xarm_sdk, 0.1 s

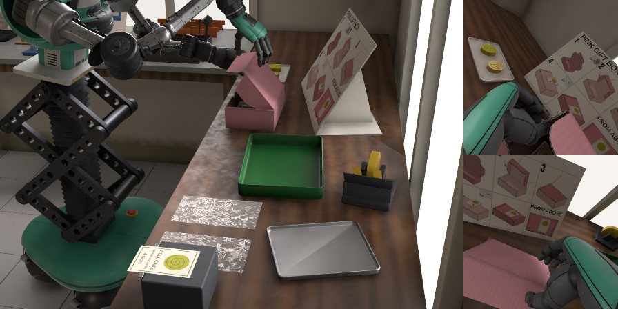R 591 -4 968, -19 23 -96, 98 -4 -20, 57, tips 15 11 124, 21 83 126, 4 83 126, -13 84 121, -28 85 109. L 566 149 881, 89 -35 -30, -31 -94 16, 2, tips 15 -35 125, 21 -52 125, 3 -53 126, -12 -47 122, -27 -49 109. Base. Camera 967 -1565 1481, -24 85 -46, 97 26 -2
right.set_servo_cartesian([590.6, -4.2, 968.3, -168.1, -12.6, 84.8])
right.set_gripper_position(508)
right.move_thumb(15.3, 10.5, 124.4)
right.move_index(20.7, 82.7, 125.6)
right.move_middle(4.2, 83.0, 125.6)
right.move_ring(-12.8, 83.7, 121.5)
right.move_little(-27.6, 85.5, 108.9)
left.set_servo_cartesian([565.8, 149.0, 880.7, 151.5, -69.8, 8.6])
left.set_gripper_position(16)
left.move_thumb(14.6, -35.3, 124.8)
left.move_index(21.2, -51.5, 125.4)
left.move_middle(3.4, -52.9, 125.8)
left.move_ring(-12.2, -47.0, 121.7)
left.move_little(-27.3, -48.7, 109.5)
base.move(0.0, 0.0, 0.0)

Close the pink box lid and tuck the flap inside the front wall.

right.set_servo_cartesian([590.3, 24.7, 961.0, -163.6, -7.9, 90.5])
right.set_gripper_position(506)
right.move_thumb(15.4, 10.4, 124.4)
right.move_index(20.5, 82.3, 125.5)
right.move_middle(4.2, 83.2, 125.6)
right.move_ring(-12.8, 83.8, 121.4)
right.move_little(-27.7, 85.6, 108.8)
left.set_servo_cartesian([566.2, 149.1, 880.2, 151.3, -69.7, 8.8])
left.set_gripper_position(0)
left.move_thumb(14.1, -40.0, 123.6)
left.move_index(21.2, -49.1, 124.5)
left.move_middle(3.7, -50.5, 124.8)
left.move_ring(-12.2, -46.8, 121.6)
left.move_little(-27.1, -49.4, 109.4)
base.move(0.0, 0.3, 0.0)
